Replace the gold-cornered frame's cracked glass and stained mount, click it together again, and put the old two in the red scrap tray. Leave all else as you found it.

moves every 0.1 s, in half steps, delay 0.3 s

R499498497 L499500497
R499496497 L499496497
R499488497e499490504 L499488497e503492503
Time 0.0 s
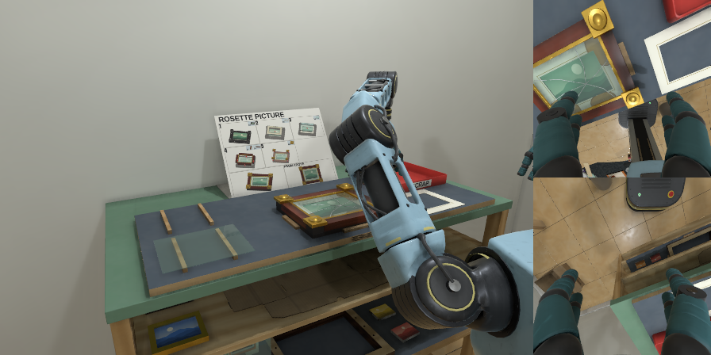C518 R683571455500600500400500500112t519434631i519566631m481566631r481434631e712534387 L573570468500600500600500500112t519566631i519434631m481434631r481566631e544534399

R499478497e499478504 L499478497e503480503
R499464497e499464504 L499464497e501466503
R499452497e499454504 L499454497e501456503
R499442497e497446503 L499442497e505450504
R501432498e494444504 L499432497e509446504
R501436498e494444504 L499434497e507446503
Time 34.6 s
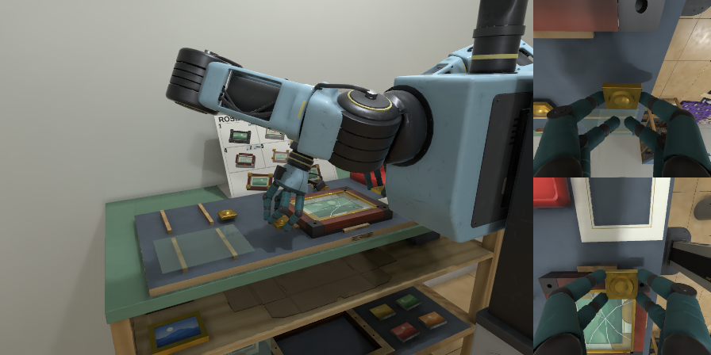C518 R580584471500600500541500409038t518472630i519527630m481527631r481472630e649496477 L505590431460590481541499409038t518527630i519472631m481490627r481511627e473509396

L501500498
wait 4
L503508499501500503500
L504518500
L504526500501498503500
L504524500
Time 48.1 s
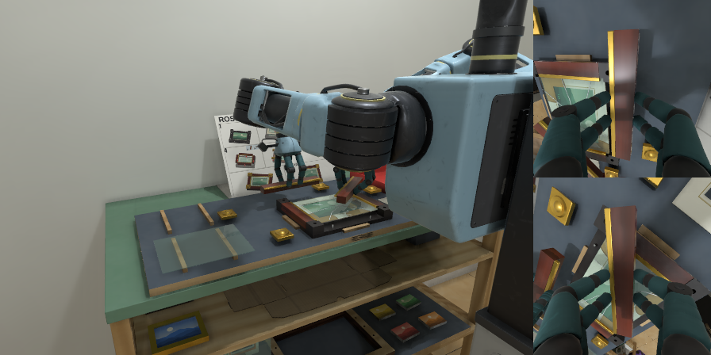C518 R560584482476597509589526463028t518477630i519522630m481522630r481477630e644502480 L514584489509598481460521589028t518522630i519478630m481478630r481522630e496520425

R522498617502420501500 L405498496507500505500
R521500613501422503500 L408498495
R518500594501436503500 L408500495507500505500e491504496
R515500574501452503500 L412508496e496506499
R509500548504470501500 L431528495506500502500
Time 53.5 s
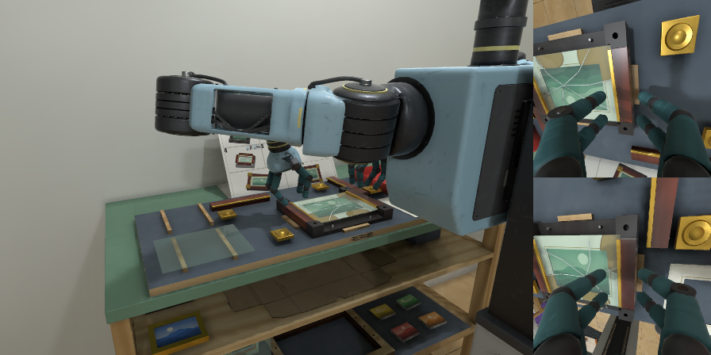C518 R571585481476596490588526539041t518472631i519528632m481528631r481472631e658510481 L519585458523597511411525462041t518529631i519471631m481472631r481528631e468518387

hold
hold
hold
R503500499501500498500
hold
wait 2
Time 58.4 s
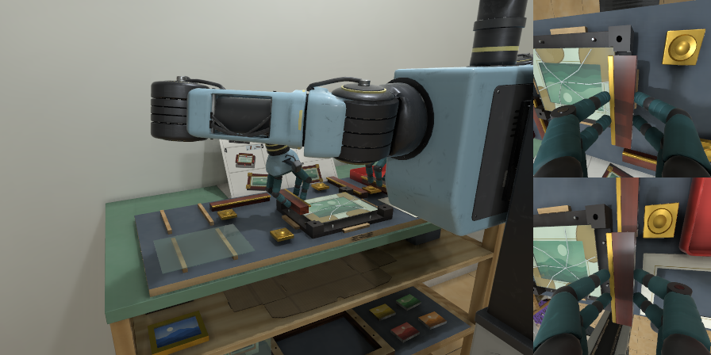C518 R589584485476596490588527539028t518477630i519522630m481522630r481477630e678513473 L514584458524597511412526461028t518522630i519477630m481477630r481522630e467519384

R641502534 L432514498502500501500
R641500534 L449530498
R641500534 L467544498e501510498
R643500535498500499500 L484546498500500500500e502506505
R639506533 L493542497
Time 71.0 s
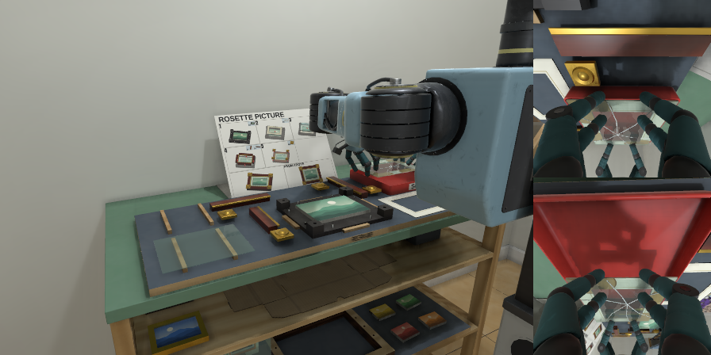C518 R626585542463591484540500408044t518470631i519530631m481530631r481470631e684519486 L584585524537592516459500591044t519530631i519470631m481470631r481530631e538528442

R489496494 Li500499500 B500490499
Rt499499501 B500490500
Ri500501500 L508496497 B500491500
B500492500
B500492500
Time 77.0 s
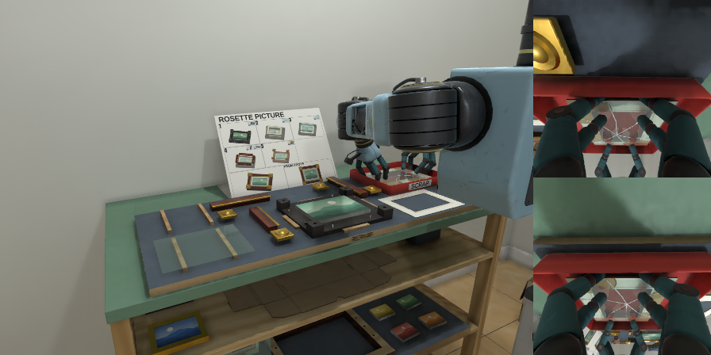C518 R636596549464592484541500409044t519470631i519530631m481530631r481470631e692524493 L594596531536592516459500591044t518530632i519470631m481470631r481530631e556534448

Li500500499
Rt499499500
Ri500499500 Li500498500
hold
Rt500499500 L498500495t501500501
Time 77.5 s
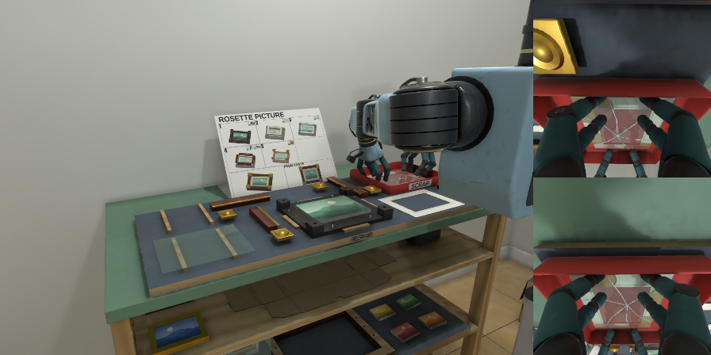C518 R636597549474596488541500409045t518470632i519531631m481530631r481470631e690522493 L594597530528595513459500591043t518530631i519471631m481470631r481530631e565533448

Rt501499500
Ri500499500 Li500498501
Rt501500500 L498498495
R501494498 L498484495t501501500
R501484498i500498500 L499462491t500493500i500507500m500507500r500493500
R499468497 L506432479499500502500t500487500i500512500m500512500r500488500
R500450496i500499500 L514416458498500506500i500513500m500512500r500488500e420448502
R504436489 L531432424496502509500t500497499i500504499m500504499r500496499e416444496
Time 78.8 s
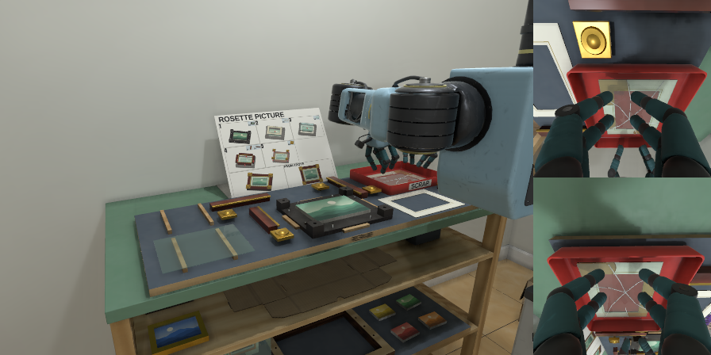C518 R639584547476597490541500409044t519470631i519530631m481530631r481470631e696516491 L601583516521597511459499591015t519516630i519484630m481484630r481515630e545522447

R559488439509500478500e555486463 L560500369489502517500t500499500i500503500m500503500r500497500
R559490439509500478500 L560502371489502517500t500504502i500495503m500494503r500506503
R551492444507500481500 L560508375489502517500
R544494452505500482500 L554516386492502516500e540490507
R532496465503498486500 L538528418494502511500e534500506
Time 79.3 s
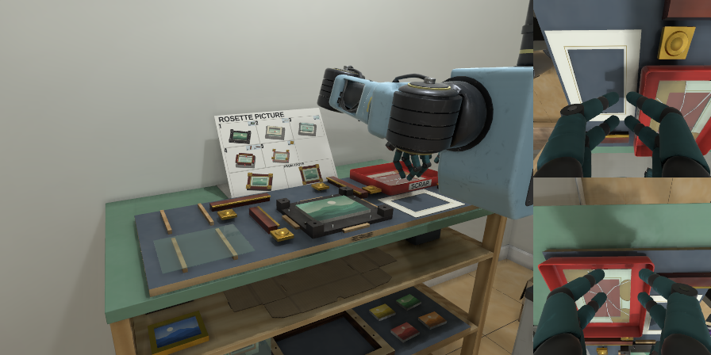C518 R650581537489599496541501409044t519470631i519530631m481530631r481470631e709513483 L613583491511599506460499592008t519513630i519488629m481489629r481511629e545515446

R521496478 L520536452e524506505
L508528479i500499500
R503498493501500498500
hold
hold
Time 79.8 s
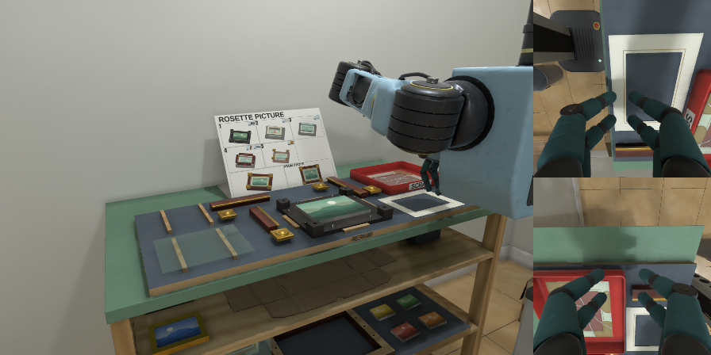C518 R658580529499600500541500409044t519470631i519530631m481530631r481470631e715514478 L622588473502600502461499592015t519516631i519485631m481484631r481516631e551514448

hold
hold
hold
hold
hold
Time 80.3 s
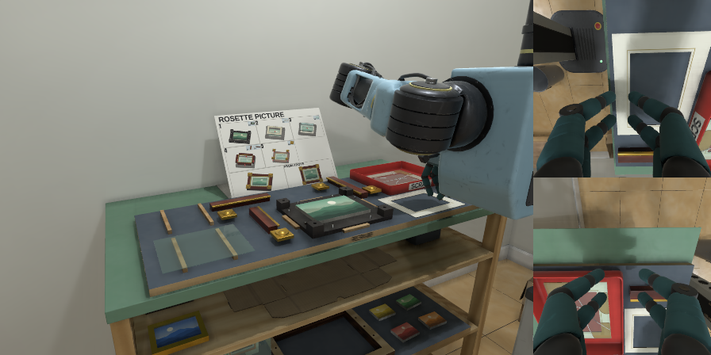C518 R658580529500600500541500409044t519470631i519530631m481530631r481470631e715514478 L622589473502600501461500592015t519516631i519484631m481484631r481516631e551514448

R499498497
hold
R497498497 L497500497
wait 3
L499500497t500501500i500499500r500501500
L499512497499498502500t500509500i500492500m500492500r500508500
L501526498499496504500
L501540498499496504500
L501544498499496504500
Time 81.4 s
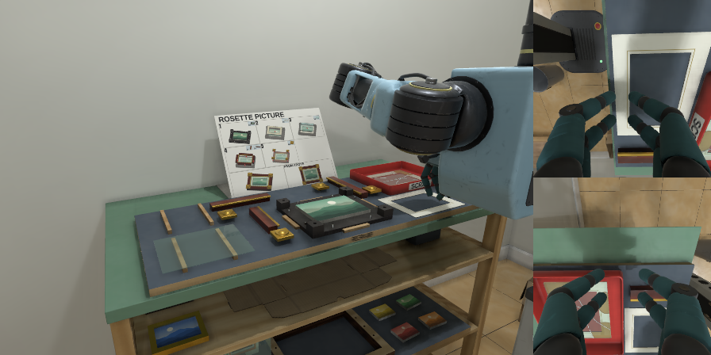C518 R658580529500600500541500409044t519470631i519530631m481530631r481470631e715514478 L622590473502600501461500592019t519518631i519482631m481483631r481517631e551515448

L501540498
L499532497
hold
hold
L499502497
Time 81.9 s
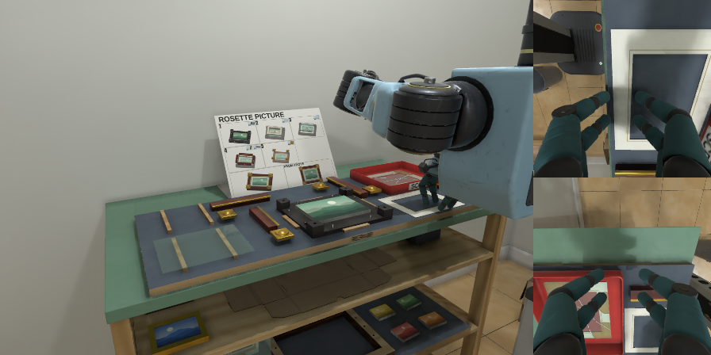C518 R658580529500600500541500409044t519470631i519530631m481530631r481470631e715514478 L622598473500600500459500591032t519524631i519476631m481476631r481524631e554519448

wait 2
R499498497 Lt500495500i500506500m500505500r500495500
hold
Lt500495500i500506500m500505500
Lt500495500m500505500r500494500
Lt500495500i500501500m500501500
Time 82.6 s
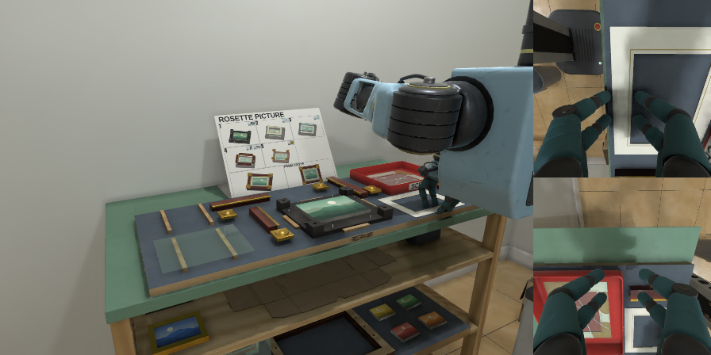C518 R658580529500600500541500409044t519470631i519530631m481530631r481470631e715514478 L622599473500600500458500591024t519520631i519480632m481480631r481523631e554520448

Lt500495500r500494500
Lt500495500i500500499r500494499
Lt500495500r500493499
Lt500495500
Lt500495500r500494500
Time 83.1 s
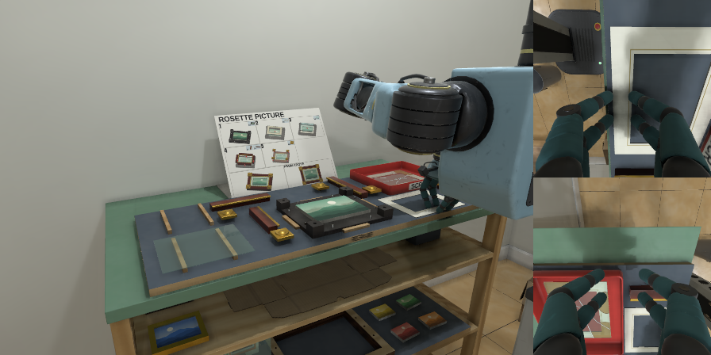C518 R658580529500600500541500409044t519470631i519530631m481530631r481470631e715514478 L622599473500600500458500591017t519513631i519480631m481480632r481519632e554520448

L500500496t500499500r500495500
Lt500501500r500495500
L499500497r500495500
Lr500495500
L499502497r500495500
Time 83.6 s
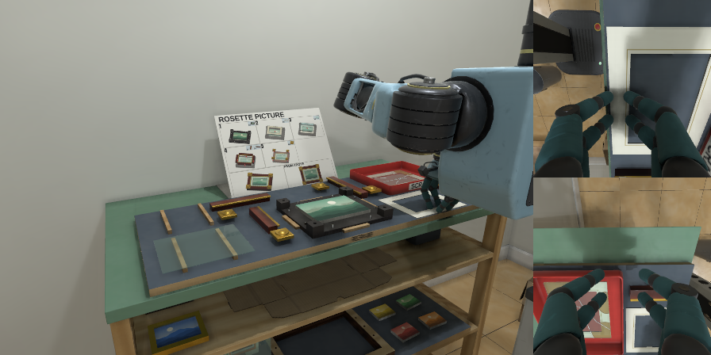C518 R658580529500600500541500409044t519470631i519530631m481530631r481470631e715514478 L622599473500600500459500591013t519510631i519481631m481480631r481511631e554520448

Lt500499500i500501500m500503499r500498499
Lt500495498i500506498m500508497r500494497
L500502496t500492497i500511497m500512496r500489495
L500500496t500492497i500512496m500513496r500488494
hold
hold
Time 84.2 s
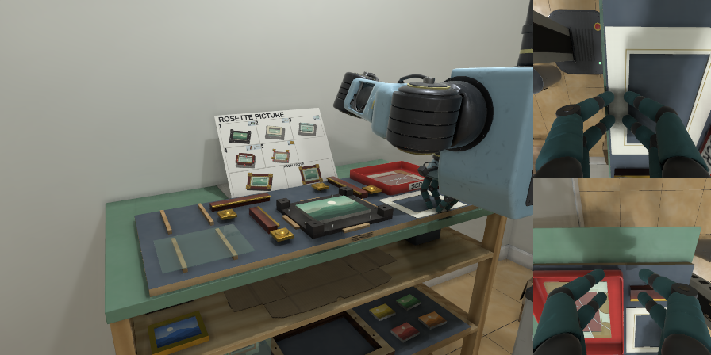C518 R658580529500600500541500409044t519470631i519530631m481530631r481470631e715514478 L622599473500600500458500591009t519508630i519483630m481483631r481508631e554520448

L499502497
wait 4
L499494497
L499484497
L499472497
L499462497
L500444496
L497434497
L493440497
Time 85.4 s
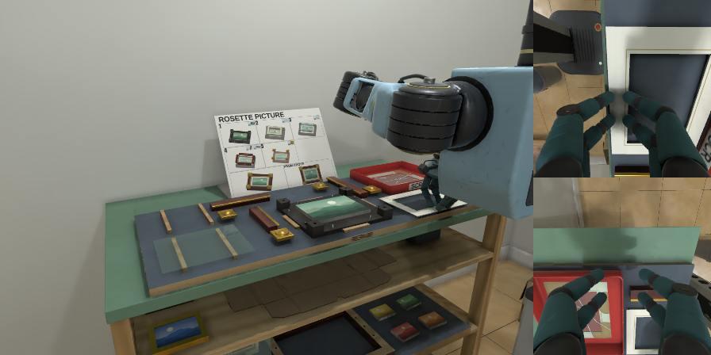C518 R658580529500600500541500409044t519470631i519530631m481530631r481470631e715514478 L622595473500600500459500591009t519508630i519483631m481483631r481508631e553518448

L485460494
L478480491
L467492490e471490493
L446498484e453490489
L424500480497500501500e434488482
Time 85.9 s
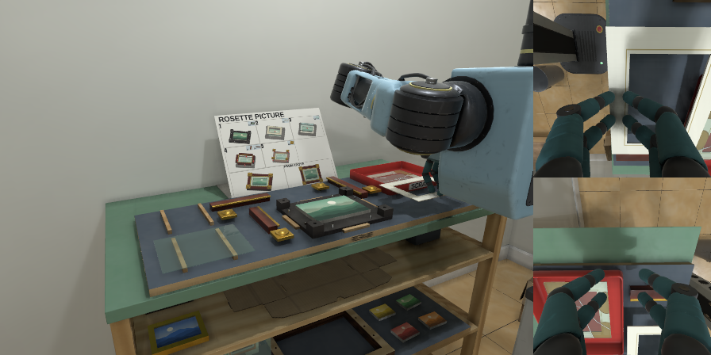C518 R658580529500600500541500409044t519470631i519530631m481530631r481470631e715514478 L620585473500600500459500591009t519508630i519483631m481483631r481508631e549514447

L407498475497502501500e420490474
L397500472e413488465
L394500470497502501500
L394500470495502502500
L393498472495502502500
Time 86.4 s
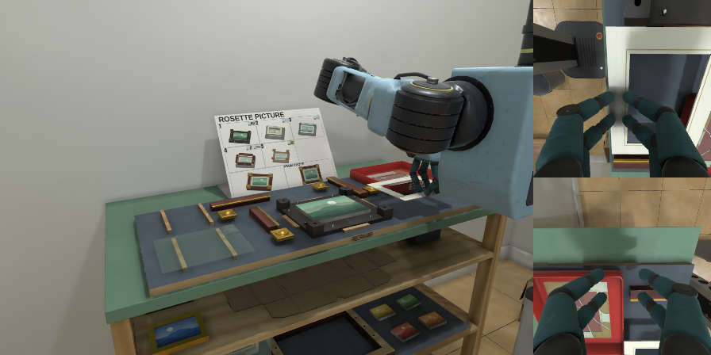C518 R658580529500600500541500409044t519470631i519530631m481530631r481470631e715514478 L607585469500600500459500591009t519508630i519483631m481483631r481508631e535511443

L391500472
L391500472497502503500e420494435
L392500470497504503500e424496430
L392500470495504502500e430496426
L394500470
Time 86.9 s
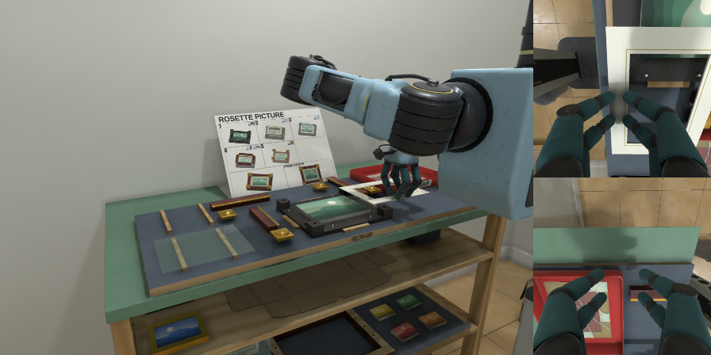C518 R658580529500600500541500409044t519470631i519530631m481530631r481470631e715514478 L582585463499600498460502592009t519508630i519483631m481483631r481508631e516510431

L393500472495502502500
L397500472
L415506476
L438510483497502501500
L465508491
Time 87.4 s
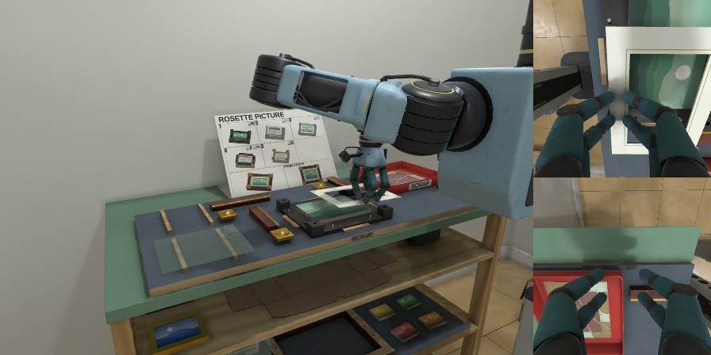C518 R658580529500600500541500409044t519470631i519530631m481530631r481470631e715514478 L562585458499600495462504592009t519508630i519483631m481483631r481508631e502511414

hold
hold
L499500497
hold
hold
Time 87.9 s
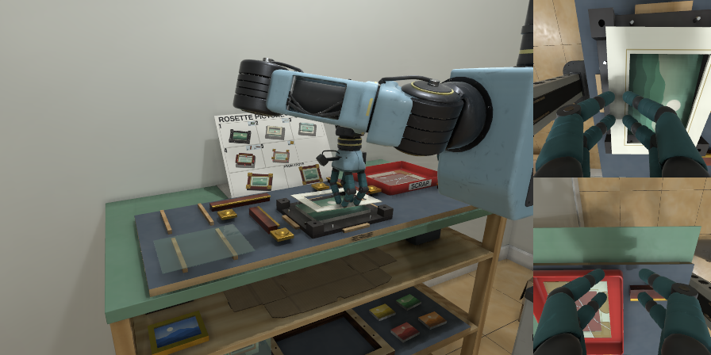C518 R658580529500600500541500409044t519470631i519530631m481530631r481470631e715514478 L552586456499600494463505593009t519508630i519483631m481483631r481508631e499512408

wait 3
L496498499502496501500
L492500499502494501500
L494506500
L496514499
L499520497
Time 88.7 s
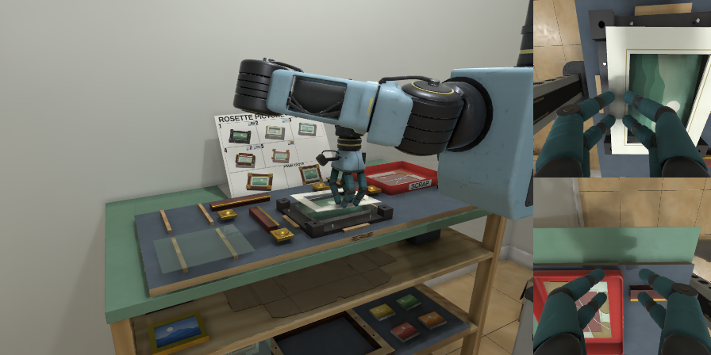C518 R658580529500600500541500409044t519470631i519530631m481530631r481470631e715514478 L551586456498600494461504592009t519508630i519483631m481483631r481508631e499512407

L499520497e503504508
L501514498e502498505
hold
L503502499
hold
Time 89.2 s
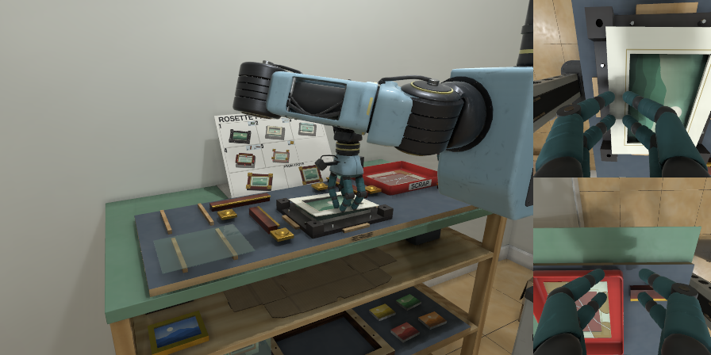C518 R658580529500600500541500409044t519470631i519530631m481530631r481470631e715514478 L551590456498600494461504592009t519508630i519483631m481483631r481508631e499513408

L503500499
L503500499
L501502498503500499500
L501504498503500497500
L499504497502500494500
L499504497502500494500
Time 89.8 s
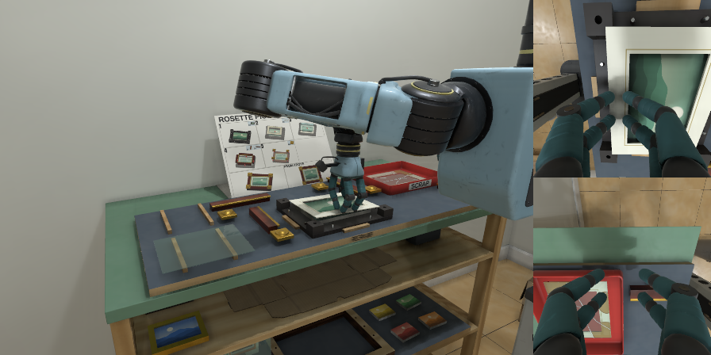C518 R658580529500600500541500409044t519470631i519530631m481530631r481470631e715514478 L551590456498600495460504592009t519508630i519483631m481483631r481508631e499513408

hold
L500502500
hold
L499500502
L497500501
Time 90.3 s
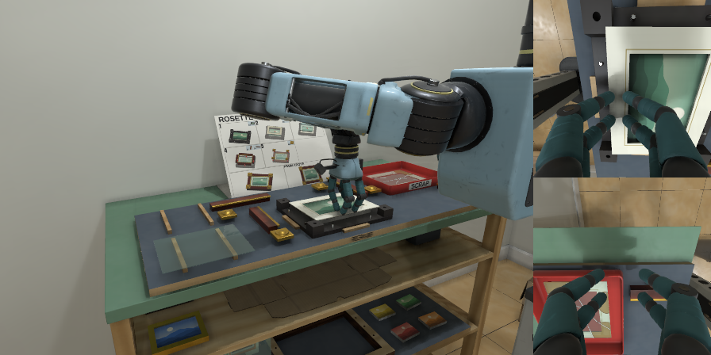C518 R658580529500600500541500409044t519470631i519530631m481530631r481470631e715514478 L551591456502600496460504592009t519508631i519483631m481483631r481508631e498514407

hold
L498500499502502501500
L499500497504502501500
L499502497506500502500
L501502498506500502500
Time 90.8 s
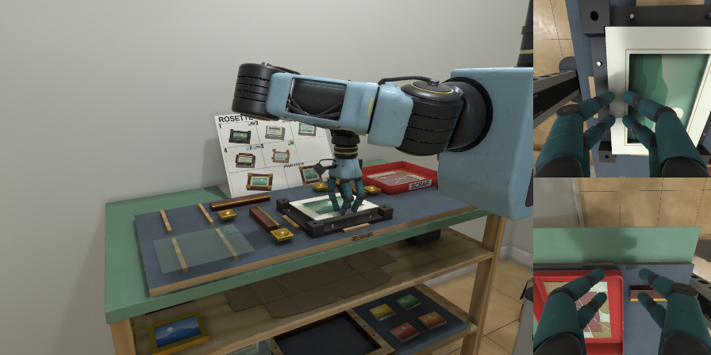C518 R658580529500600500541500409044t519470631i519530631m481530631r481470631e715514478 L551591456502600496460504592009t519508630i519482631m481483631r481508631e498514407

L501502498506500502500
L499502497506502502500
L499502497
L499504497
L499506497
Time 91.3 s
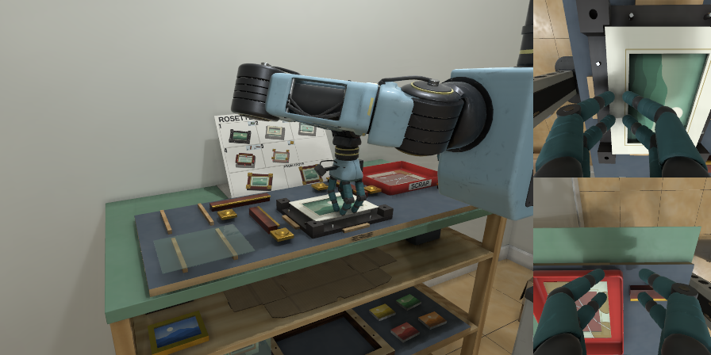C518 R658580529500600500541500409044t519470631i519530631m481530631r481470631e715514478 L551592456500600500460500592009t519508631i519482631m481483631r481508631e498514406

L499508497
hold
hold
L501500498500500500500
L501500498
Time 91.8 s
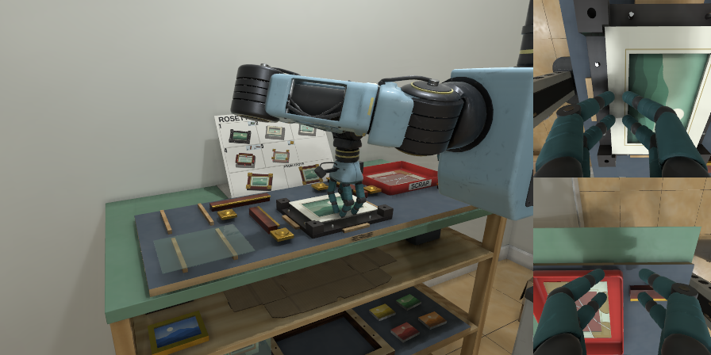C518 R658580529500600500541500409044t519470631i519530631m481530631r481470631e715514478 L551593456500600501461499592009t519508630i519482631m481483631r481508631e498515406

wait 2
Lt500496497i500510496m500511495r500490495
Lt500504499i500504498m500504498r500500498
Lt500512501i500497500m500497500r500511500
Lt500515502i500494501m500494501r500514501
Li500493501m500493501r500514501
Lr500508500
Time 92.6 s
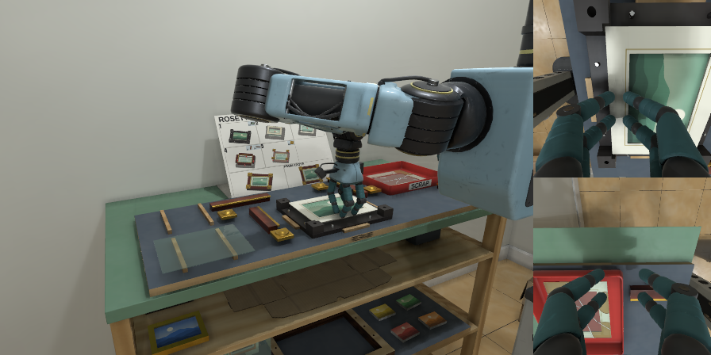C518 R658580529500600500541500409044t519470631i519530631m481530631r481470631e715514478 L551593456500600500460500592012t519512630i519483630m481483630r481510630e498515406

Li500498500m500498500
Lr500501500
R492498493 L499492497
R480498486 L499478497
R454498470497500503500 L495462496500494500500t500507499i500493500m500493500r500507500
R425498455495500507500 L486450492499484497500
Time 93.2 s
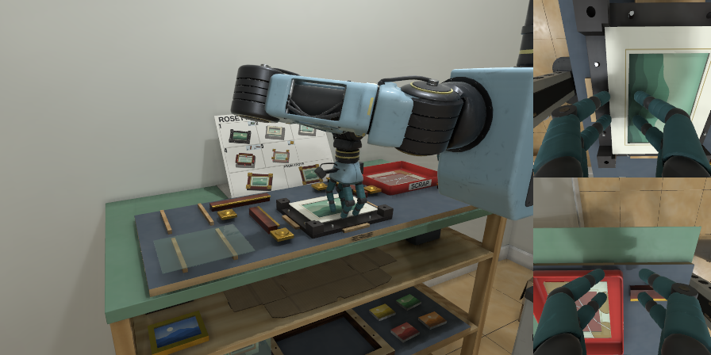C518 R658580529500600500541500409044t519470631i519530631m481530631r481470631e715514478 L551593456500600500461500592030t519523632i519477631m481477631r481523631e498515406

R401498439496500509500e465480525 L471452487498466495500
R387500431496500509500 L455464483497442492500
R382500427496500511500 L444480479495424490500
R378500426496500511500 L436490476496414488500e485508428
R378500426495500513500 L435496475494412487500e485512422
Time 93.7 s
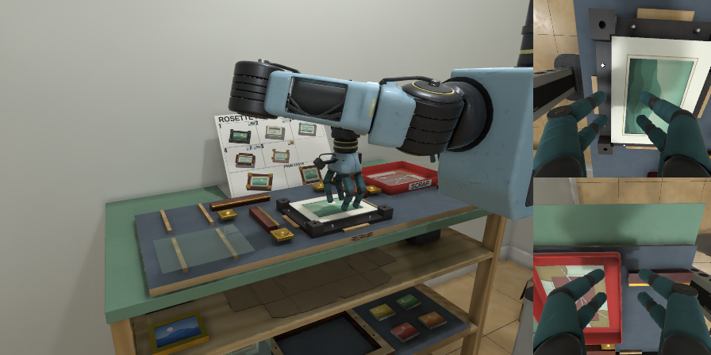C518 R642580519496600498541500409044t519470631i519530631m481530631r481470631e710511482 L547584455502600500445501584043t519530631i519470631m481471631r481530631e496513399

R381500425493500512500 L435496475494412487500
R380498427493500512500 L435498475494412487500
R380500427493500512500 L433498474493412489500
R380500427495500513500e410488528 L433498474493412489500
R380500427495500513500 L433496474493412489500
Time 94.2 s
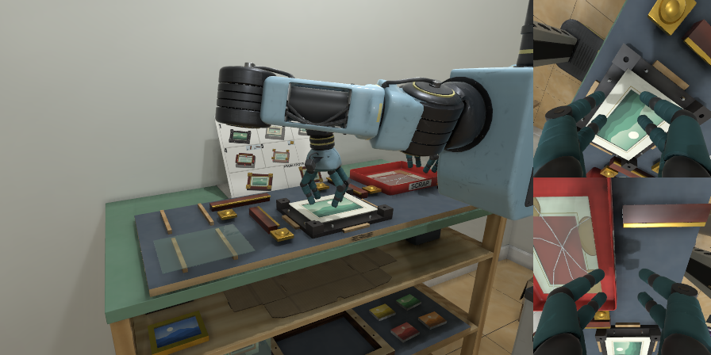C518 R617580504489599495541500409044t519470631i519530631m481530631r481470631e695508490 L533583450512599501407511534044t519530631i519470631m481470631r481530631e493516382

R380500427495502513500 L435496475493412489500
R380500427495502513500 L435496475492412488500
R380500427495500513500 L436498476488412487500
R380500427495500513500 L436498476482414485500
R380500427495500513500e395506494 L436498476479414481500
